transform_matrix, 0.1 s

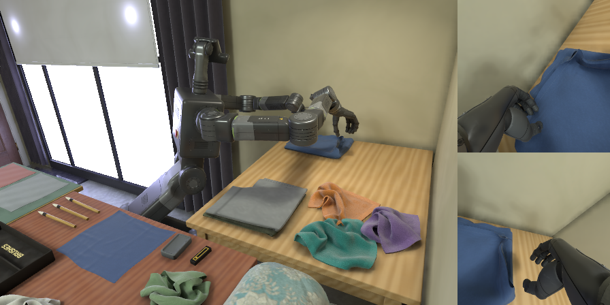R 661 -168 903, 11 1 -99, 98 14 11, 40, tips 15 19 124, 21 74 125, 4 74 125, -13 75 121, -28 77 109. L 626 69 808, -3 -1 -100, -94 -33 3, 20, tips 15 -30 125, 21 -64 125, 4 -64 125, -12 -65 122, -27 -67 109. Base. Camera -154 -1322 1413, 22 89 -40, 96 -27 -7
right matrix: -0.139 0.985 0.106 0.661 0.990 0.138 0.009 -0.168 -0.006 0.106 -0.994 0.903; gripper: 0.040; thumb: 0.015 0.019 0.124; index: 0.021 0.074 0.125; middle: 0.004 0.074 0.125; ring: -0.013 0.075 0.121; little: -0.028 0.077 0.109
left matrix: 0.328 -0.944 -0.034 0.626 -0.945 -0.328 -0.007 0.069 -0.005 0.035 -0.999 0.808; gripper: 0.020; thumb: 0.015 -0.030 0.125; index: 0.021 -0.064 0.125; middle: 0.004 -0.064 0.125; ring: -0.012 -0.065 0.122; little: -0.027 -0.067 0.109
base: 0.000 0.000 0.000

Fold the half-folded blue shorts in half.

right index: 0.021 0.075 0.125
left matrix: 0.328 -0.944 -0.032 0.641 -0.945 -0.328 -0.008 0.086 -0.003 0.033 -0.999 0.809; ring: -0.012 -0.066 0.122
